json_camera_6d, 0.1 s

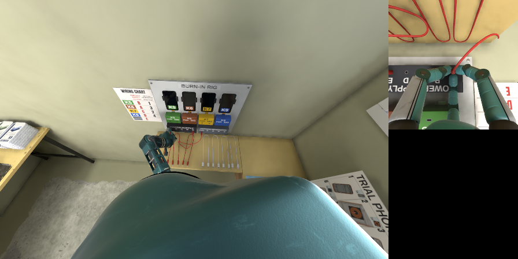R -162 24 876, 5 -35 94, -84 -52 -14, 9, tips 0 -12 151, 11 6 151, -11 7 151. Base. Head -30 57. Camera 855, 0 -54 -84
{"arm": {"position": [-0.162, 0.024, 0.876], "rotation": [-0.537, 0.781, 0.319, -0.842, -0.520, -0.143], "gripper": 0.009, "thumb": [0.000, -0.012, 0.151], "index": [0.011, 0.006, 0.151], "middle": [-0.011, 0.007, 0.151]}, "base": [0.000, 0.000, 0.000], "head": [-0.516, 1.001]}

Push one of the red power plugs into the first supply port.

{"arm": {"position": [-0.162, 0.023, 0.873], "rotation": [-0.529, 0.742, 0.412, -0.846, -0.495, -0.195], "gripper": 0.000, "thumb": [0.001, 0.001, 0.145], "index": [-0.003, -0.007, 0.141], "middle": [-0.001, -0.001, 0.143]}, "base": [0.000, 0.000, 0.000], "head": [-0.515, 1.000]}
